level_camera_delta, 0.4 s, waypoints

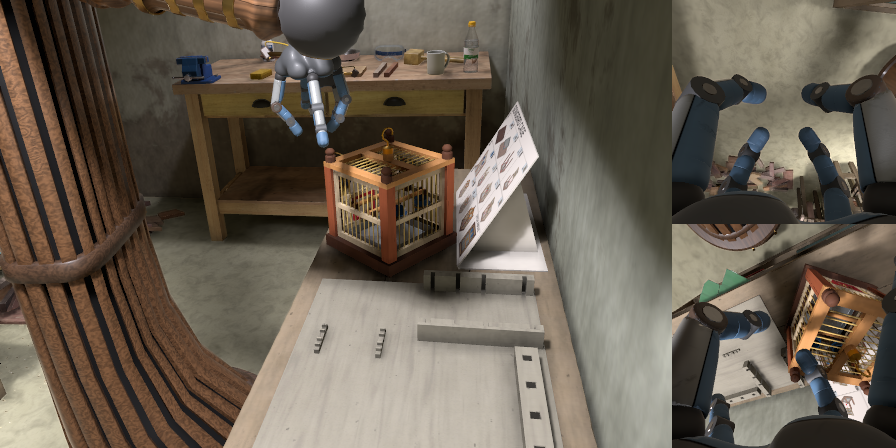R -69 345 1181, 1 100 1, 99 -1 17, 50, tips 0 -34 179, 139 0 163, 0 35 179, -137 0 165. L -70 566 2073, -1 100 0, 62 1 -79, 60, tips 0 40 179, 40 0 179, 0 -40 178, -40 0 178. Camera 673, -3 44 90, 100 7 0

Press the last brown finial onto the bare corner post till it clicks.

R478495411499465501501t500500500i502500498m500500500r494500495 L500501501500500500499t500500500i500500500m500500500r500500500
